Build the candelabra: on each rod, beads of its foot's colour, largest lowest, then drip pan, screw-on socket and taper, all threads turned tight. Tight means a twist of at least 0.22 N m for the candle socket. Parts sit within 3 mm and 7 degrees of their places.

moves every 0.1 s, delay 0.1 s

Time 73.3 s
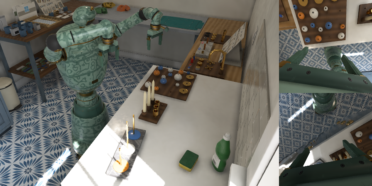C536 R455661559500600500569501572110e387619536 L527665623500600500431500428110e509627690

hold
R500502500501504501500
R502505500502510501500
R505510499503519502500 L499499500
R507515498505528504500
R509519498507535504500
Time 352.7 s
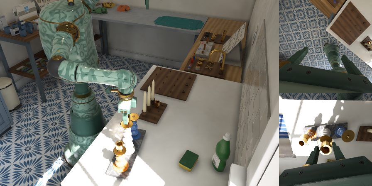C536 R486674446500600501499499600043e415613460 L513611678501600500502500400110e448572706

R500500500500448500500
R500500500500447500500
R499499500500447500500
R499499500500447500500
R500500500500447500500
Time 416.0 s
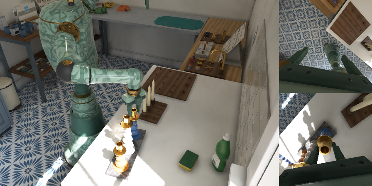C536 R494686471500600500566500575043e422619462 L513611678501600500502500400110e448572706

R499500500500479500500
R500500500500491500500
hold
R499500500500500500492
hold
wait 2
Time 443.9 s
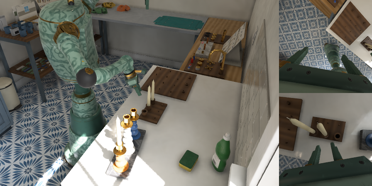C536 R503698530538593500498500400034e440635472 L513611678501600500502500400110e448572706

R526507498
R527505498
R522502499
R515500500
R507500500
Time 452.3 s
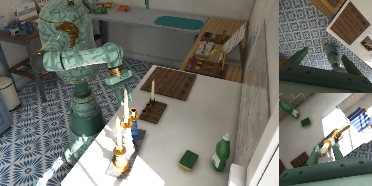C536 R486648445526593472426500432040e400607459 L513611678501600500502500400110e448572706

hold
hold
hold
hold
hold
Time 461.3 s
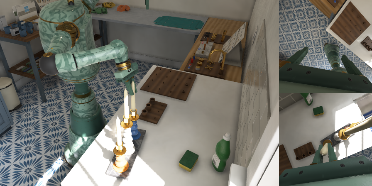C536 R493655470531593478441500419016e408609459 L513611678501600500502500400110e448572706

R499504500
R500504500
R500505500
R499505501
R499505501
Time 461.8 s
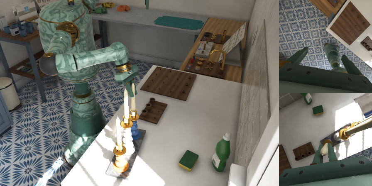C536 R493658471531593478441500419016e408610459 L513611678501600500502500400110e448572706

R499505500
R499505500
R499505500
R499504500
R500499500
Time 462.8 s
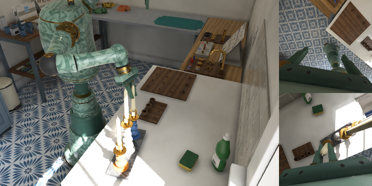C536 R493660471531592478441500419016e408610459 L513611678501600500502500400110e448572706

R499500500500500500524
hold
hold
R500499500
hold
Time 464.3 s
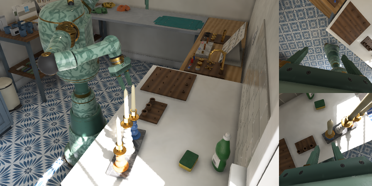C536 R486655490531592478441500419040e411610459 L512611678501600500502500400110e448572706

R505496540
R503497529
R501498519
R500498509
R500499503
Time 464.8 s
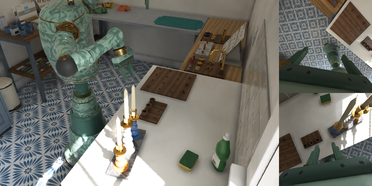C536 R487653504530593478441500419040e424614462 L513611678501600500502500400110e448572706

hold
hold
hold
hold
hold
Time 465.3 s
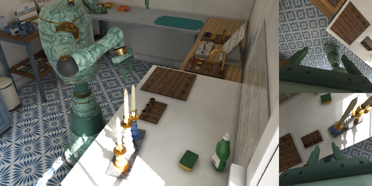C536 R487653504530593478441500419040e424614462 L513611678501600500502500400110e448572706

hold
hold
hold
hold
hold
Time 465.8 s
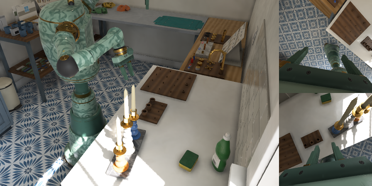C536 R487653504530593478441500419040e424614462 L513611678501600500502500400110e448572706

done
